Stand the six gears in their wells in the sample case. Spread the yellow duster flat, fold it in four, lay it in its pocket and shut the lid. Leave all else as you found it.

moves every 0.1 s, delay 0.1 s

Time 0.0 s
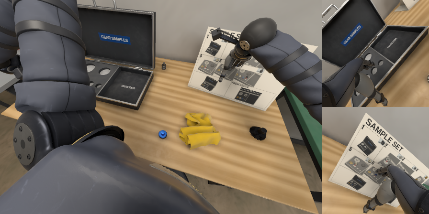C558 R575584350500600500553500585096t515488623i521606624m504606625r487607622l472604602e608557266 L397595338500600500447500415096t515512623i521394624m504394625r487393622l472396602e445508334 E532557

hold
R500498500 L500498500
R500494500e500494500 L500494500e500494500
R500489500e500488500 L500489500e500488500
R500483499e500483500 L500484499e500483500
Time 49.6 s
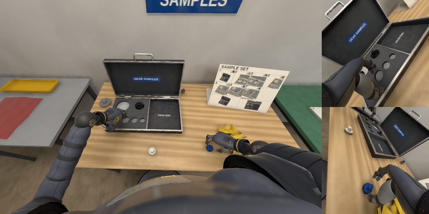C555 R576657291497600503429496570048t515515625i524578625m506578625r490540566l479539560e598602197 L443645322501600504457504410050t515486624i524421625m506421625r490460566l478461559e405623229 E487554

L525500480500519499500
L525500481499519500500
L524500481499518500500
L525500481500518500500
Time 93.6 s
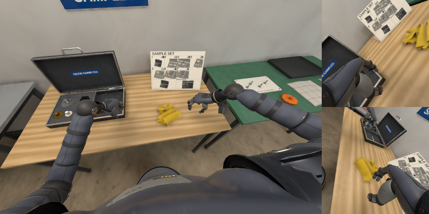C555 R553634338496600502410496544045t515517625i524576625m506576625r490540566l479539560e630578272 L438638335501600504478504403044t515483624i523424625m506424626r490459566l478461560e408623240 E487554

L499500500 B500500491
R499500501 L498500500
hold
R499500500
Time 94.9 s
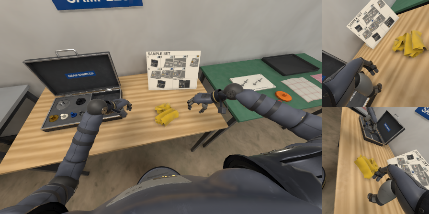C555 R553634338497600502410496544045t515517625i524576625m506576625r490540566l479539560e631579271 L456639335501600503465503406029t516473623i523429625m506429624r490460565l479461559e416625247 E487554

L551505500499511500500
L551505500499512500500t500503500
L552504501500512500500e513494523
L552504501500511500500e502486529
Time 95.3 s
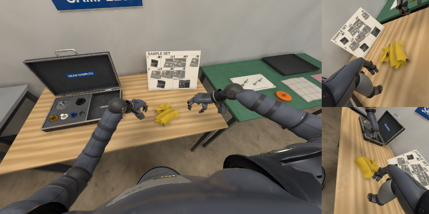C555 R553634338497600502410496544045t515517625i524576625m506576625r490540566l479539560e631579271 L476641335500600502451502413040t515480624i523426626m506425625r490460566l479461560e424626253 E487554

L551505501499511500500e501483532
L550506501499511500500e513488527
L548509500499511499500
L544514500500510499500
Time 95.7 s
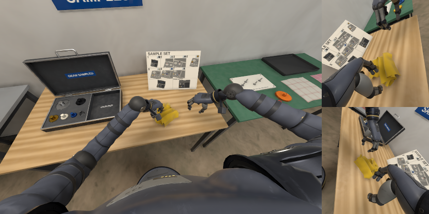C555 R553634338497600502410496544045t515517625i524576625m506576625r490540566l479539560e631579271 L501644336500600500435500424041t515481624i523426626m506425625r490460566l479461560e431619267 E487554

L532521500500507500500
L519526500500504500500
L508526500
L503521500
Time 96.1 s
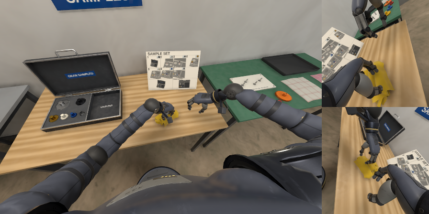C555 R553634338497600502410496544045t515517625i524576625m506576625r490540566l479539560e630579271 L513653336499600500428499431041t515481624i523426626m506425625r490460566l479461560e437620269 E487554

L501512500
hold
hold
hold
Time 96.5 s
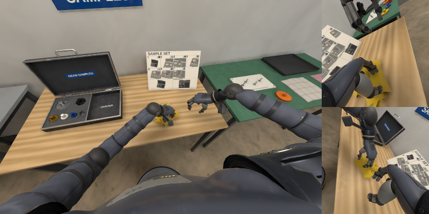C555 R553634338497600502410496544045t515517625i524576625m506576625r490540566l479539560e631579271 L514659336500600500428500431041t515481624i523426626m506425625r490460566l479461560e438621267 E487554

L500511500
L501522500
L501525500500501500500
L501521500
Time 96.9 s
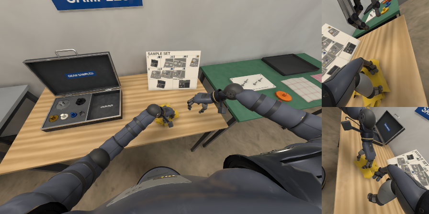C555 R553634338497600502410496544045t515517625i524576625m506576625r490540566l479539560e631579271 L514663337500600500428500431041t515481624i523426626m506425625r490460566l479461560e439622266 E487554

L500513499
hold
hold
Lt500498501i500504500m501502501
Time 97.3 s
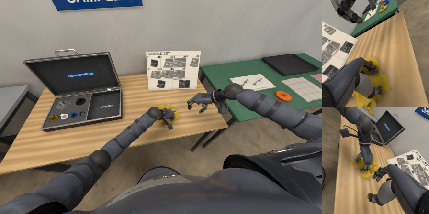C555 R553634338497600502410496544045t515517625i524576625m506576625r490540566l479539560e631579271 L515669337500600501427501431040t515481624i523425626m506426625r490460566l479461560e439623265 E487554

Lt500495501i500506500m500504501
Lt500495500m500504500
Lt500494500i500507500m500505500
Lt500494500i500507500m500505500
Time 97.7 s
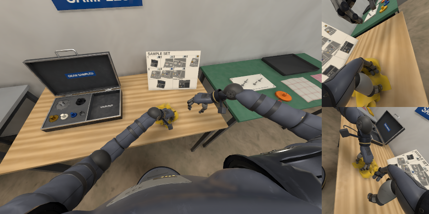C555 R553634338497600502410496544045t515517625i524576625m506576625r490540566l479539560e631579271 L515668337500600501427501431032t515476625i523430626m506429625r490460566l479461560e439623265 E487554

Lt500495500i500507500
Lt500495499i500507499m500505500
Lt500495499i500507499m500505500
Li500507500
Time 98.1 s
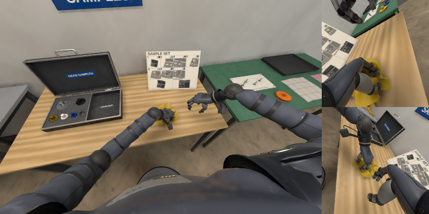C555 R553634338497600502410496544045t515517625i524576625m506576625r490540566l479539560e631579271 L515668337500600501427501431018t515470624i524438626m506435625r490460566l479461560e439623265 E487554

Lt500497500i500505500m500504500
Lt500497501i500506500m500504501
Lt500497500i500507499m500504500
Lt500496500m500505500
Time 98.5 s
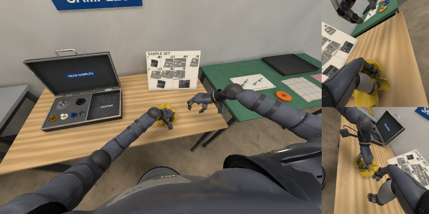C555 R553634338497600502410496544045t515517625i524576625m506576625r490540566l479539560e631579271 L515668337500600501427501431008t515466625i524445626m506441625r490460566l479461560e439623265 E487554

Lt500495500i500506499m500505500
L499502500t500495500
Lt500494499i500505499m500504500
Lt500492499i499504499m500505500
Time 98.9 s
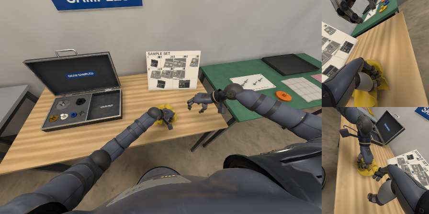C555 R553634338497600502410496544045t515517625i524576625m506576625r490540566l479539560e631579271 L515668337500600500427500431002t515464625i525450626m506445625r490460566l479461560e439622265 E487554

Lt500497499m500505500
Lt500493498i498503499m500502499
Lt501484495i497507497m499505497r500500498l500500498
Lt502475491i496511495m499508495r500500497
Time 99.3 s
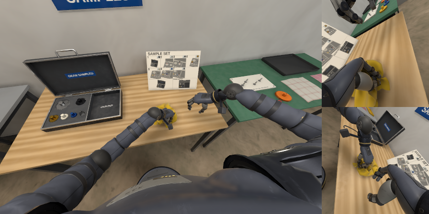C555 R553634338497600502410496544045t515517625i524576625m506576625r490540566l479539560e631579271 L515668337500600501427501431000t515465626i525451625m506448626r490460566l479461560e439622265 E487554

Lt503472490i496513495m499510495r500500497l501500497
Lr500500497
Li495512495r500500497l501499497
Lr500500497
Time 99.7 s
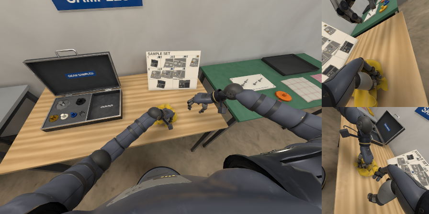C555 R553634338497600502410496544045t515517625i524576625m506576625r490540566l479539560e631579271 L515669337500600500427500431000t514462625i526453625m506448625r490460563l479461557e440622265 E487554

Lt504474489r500500497l500500498
Lr500499497l500500498
Ll500500498
Lr500499498l500499498
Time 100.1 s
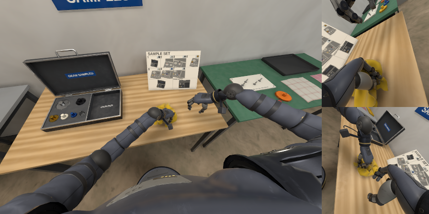C555 R553634338497600502410496544045t515517625i524576625m506576625r490540566l479539560e631579271 L515669337500600500427500431000t514462625i525453625m506448625r490459559l479460553e440622265 E487554

hold
Lr499499498l500499499
Ll500499499
Lr499499499
Lr500499499
hold
hold
Lr500499500
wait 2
R501497511500497500500 L499491500
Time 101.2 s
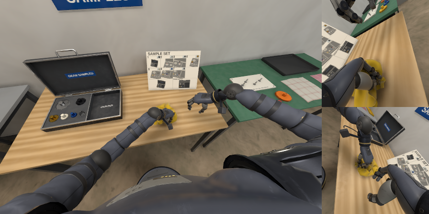C555 R553634338497600502410496544045t515517625i524576625m506576625r490540566l479539560e631579271 L515669337500600500427500431000t514462625i525453625m506448625r490457556l478458551e440622265 E487554

R502492522500494500500 L500478500
R509486530500491500500 L501464502
R517481532500489500500 L502455502500499500500
R528476525500488500500 L503449501500498499500
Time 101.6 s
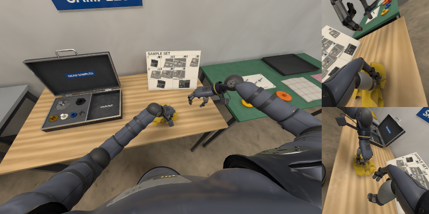C555 R556630348496600501406496535045t515517625i524576625m506576625r490540566l479539560e627584276 L515657337500600500428500431000t513461625i525453625m506448625r490457556l478458551e439621267 E487554

R536473517500488500500 L504448500501498499500
R540472514500488500500 L505448500502497499500
R539473511500488500500 L505449501503495499500e505486518
R537476501500490500500 L506449502503494498500e499480524
